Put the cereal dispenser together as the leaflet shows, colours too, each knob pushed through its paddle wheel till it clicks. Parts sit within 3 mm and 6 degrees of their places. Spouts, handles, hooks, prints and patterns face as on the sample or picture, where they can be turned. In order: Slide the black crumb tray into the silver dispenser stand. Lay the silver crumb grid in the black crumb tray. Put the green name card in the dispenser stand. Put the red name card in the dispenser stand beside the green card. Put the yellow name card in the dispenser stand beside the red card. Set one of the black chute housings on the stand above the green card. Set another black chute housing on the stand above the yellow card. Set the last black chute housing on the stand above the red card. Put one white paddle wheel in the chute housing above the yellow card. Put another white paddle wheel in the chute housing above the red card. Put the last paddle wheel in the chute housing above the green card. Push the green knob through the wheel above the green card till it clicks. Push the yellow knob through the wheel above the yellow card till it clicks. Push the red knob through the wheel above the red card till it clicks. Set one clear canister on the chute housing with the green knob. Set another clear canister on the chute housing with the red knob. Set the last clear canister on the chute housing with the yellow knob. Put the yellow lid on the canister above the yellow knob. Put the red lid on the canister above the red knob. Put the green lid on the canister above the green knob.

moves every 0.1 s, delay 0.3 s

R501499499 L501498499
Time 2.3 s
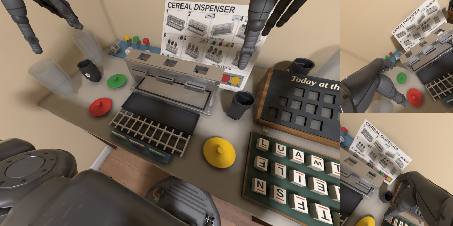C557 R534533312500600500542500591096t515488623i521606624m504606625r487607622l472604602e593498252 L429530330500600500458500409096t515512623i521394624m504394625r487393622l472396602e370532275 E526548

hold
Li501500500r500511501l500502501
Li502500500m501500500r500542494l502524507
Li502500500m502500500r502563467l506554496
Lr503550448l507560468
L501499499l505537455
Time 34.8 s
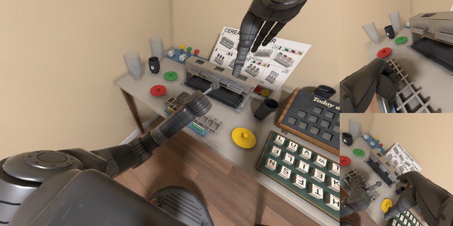C552 R539537323500600500543500590096t515488623i521606624m504606625r487607622l472604602e595508262 L516620358521595524566504425000t521456580i518452625m507456574r490460566l478462560e464617295 E526548

L497499498497494502500e521498487
hold
hold
L499499500500500500500
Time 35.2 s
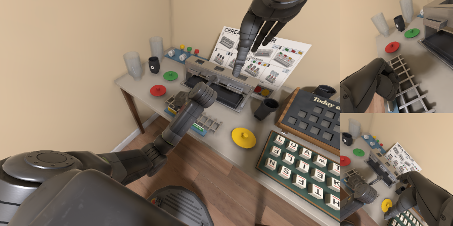C552 R539537323500600500543500590096t515488623i521606624m504606625r487607622l472604602e595508262 L514619357515597518576500435000t521456580i518452625m507456574r490460566l478462560e476617289 E526548

L499499500
Lt500500502i499497501
Lt499502518i498483504
Lt496519538i497463504
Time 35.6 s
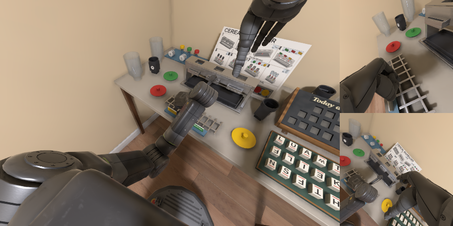C552 R539537323500600500543500590096t515488623i521606624m504606625r487607622l472604602e595508262 L514619357515597517577500436000t521456580i518452625m507456574r490460566l478462560e479617288 E526548

Lt495542540i498452499l501499499
Lt495551523i500460495
hold
Lt499519497l501500500
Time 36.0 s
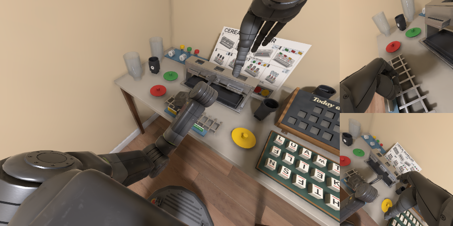C552 R539537323500600500543500590096t515488623i521606624m504606625r487607622l472604602e595508262 L514620357515597517577500436009t519465610i515425629m507456574r490460566l478462560e479617288 E526548

Lt500507498
hold
Li500498499
hold
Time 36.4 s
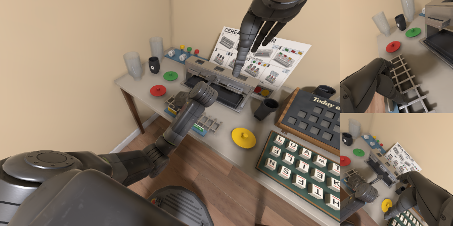C552 R539537323500600500543500590096t515488623i521606624m504606625r487607622l472604602e595508262 L514620357515597517577500436070t515511623i515397624m507456574r490460566l479461559e478617288 E526548

hold
hold
hold
hold
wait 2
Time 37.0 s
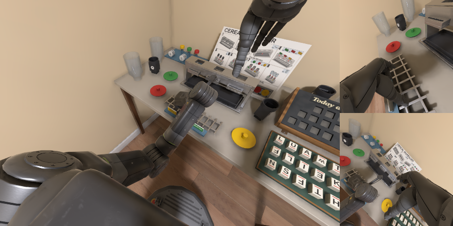C552 R539537323500600500543500590096t515488623i521606624m504606625r487607622l472604602e595508262 L514620357515597517577500436070t515512623i515399625m507456574r490460566l479461559e478617288 E526548

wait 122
L500503499t500490501i500504500
L500506499e494502501
L499510499t500492501e490503502
L498512500t500496500e489503502
L499512500e491503501
L500510499i500495498e491502502
L500508499t500494501i500497499e492502503
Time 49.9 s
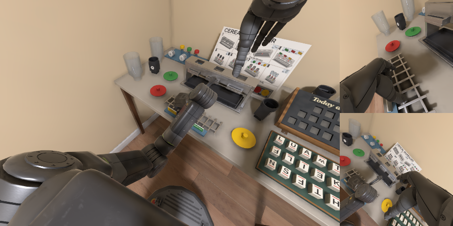C552 R539537323500600500543500590096t515488623i521606624m504606625r487607622l472604602e595508262 L514623357514597517577500436056t515502624i516407627m507456574r490460566l479461559e475618288 E526548

L499507499t499500500i500493498e493501503
Lt500501500i500496498e495501503
L500500499
Li499497498
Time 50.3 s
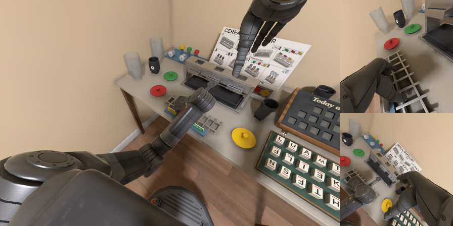C552 R539537323500600500543500590096t515488623i521606624m504606625r487607622l472604602e595508262 L513627357514597517577500436051t515498625i516407627m507456574r490460566l479461559e472619289 E526548

hold
Li500496498
Lt500498500i500491498
Lt500495500
L500499500t500495500
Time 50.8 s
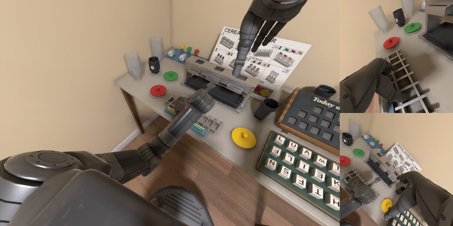C552 R539537323500600500543500590096t515488623i521606624m504606625r487607622l472604602e595508262 L513628357515597517577500436053t515500624i515407627m507456574r490460566l479461559e472619289 E526548

Lt500495500
Lt499495500
Lt499495500
Lt499500500
